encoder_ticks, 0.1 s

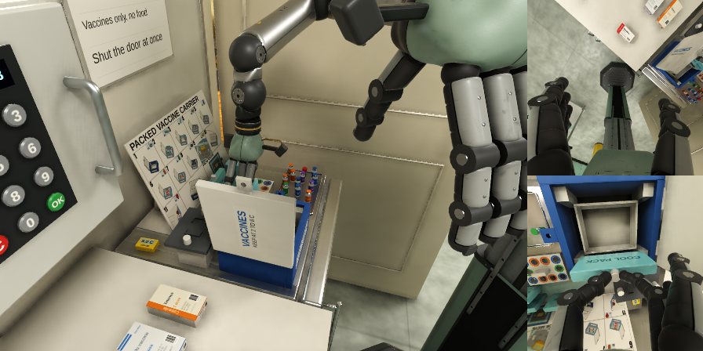R joints 91 75 -109 113 -66 -5 72, 439 -381 197, 7 10 -99, 57 81 13, 10, tips 0 -14 144, 23 81 144, 0 13 146, -23 81 144. L joints 133 23 -96 114 -84 40 -88, 407 61 526, 0 0 -100, 0 -100 0, 126, tips 0 76 145, 23 -74 147, 0 -74 147, -23 -74 147. Torso joints 934. Base. Camera 595 230 665, -26 -78 -57, -95 31 1
3081,2899,810,3339,1295,1992,2863,10,0,-14,144,23,81,144,0,13,146,-23,81,144,3558,2311,961,3350,1093,2508,1042,126,0,76,145,23,-74,147,0,-74,147,-23,-74,147,934,0,0,2048

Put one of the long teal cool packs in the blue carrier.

3071,2893,808,3322,1310,1996,2852,0,0,-1,139,23,81,144,0,-8,136,-23,81,144,3558,2312,961,3351,1093,2508,1042,126,0,76,145,23,-74,147,0,-74,147,-23,-74,147,934,0,0,2048
